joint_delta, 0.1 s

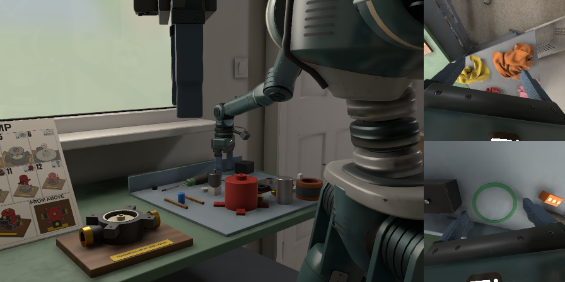R joints -14 58 29 36 61 -72 -34, 148 -753 36, 0 -1 -100, 46 89 -1, 108. L joints 103 72 -90 127 101 -97 56, 345 282 365, 0 0 -100, 0 100 0, 110. Torso joints 490. Base. Camera 369 683 393, -12 -98 -17, -99 12 0

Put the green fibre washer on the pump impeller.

R510498494489498505494500 B500500500
